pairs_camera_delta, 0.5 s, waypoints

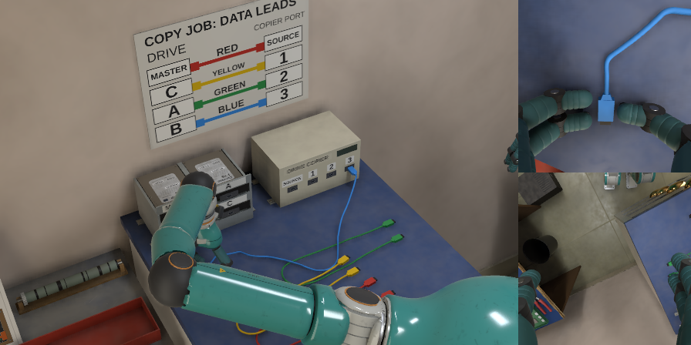R 551 -25 1536, 3 78 63, -100 5 -1, 126, tips 0 -75 146, 12 74 147, -12 74 147. L -118 216 1794, 3 78 63, 87 29 -40, 21, tips 0 20 129, 12 -19 130, -12 -19 131. Base. Camera 1290, -4 -78 -63

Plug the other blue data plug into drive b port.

R: position x=+0 y=+0 z=+0 | L: position x=+2 y=+2 z=+2 rotation rx=-0.2 ry=+0.1 rz=-0.1 grip=+1 thumb thumb_x=+0 thumb_y=+1 thumb_z=+0 index index_x=+0 index_y=+0 index_z=+1 middle middle_x=+0 middle_y=+0 middle_z=+1 | base forward=+0 left=+0 turn_left=+0.0
